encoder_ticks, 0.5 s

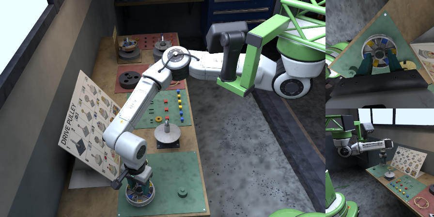R joints -25 92 -111 79 -83 69 -6, 554 489 63, 0 1 -100, 95 31 0, 44. Torso joints 419. Base. Camera 109 757 914, 54 -49 -68, -70 -72 -4
1758,3098,783,2946,1101,2836,1985,44,419,0,0,2048

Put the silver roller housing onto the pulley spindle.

1755,3090,779,2940,1096,2832,1984,23,419,0,0,2048
